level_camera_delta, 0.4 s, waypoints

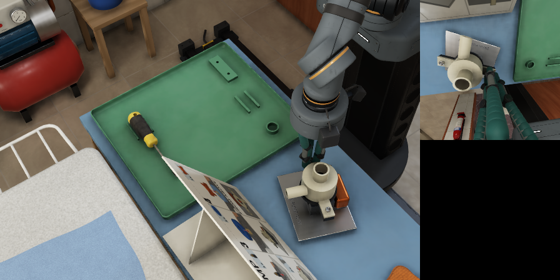R 145 956 627, 0 100 1, -95 -1 32, 10. Base. Camera 1862, -5 81 58, 100 6 0

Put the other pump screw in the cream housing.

R499501499500500500510
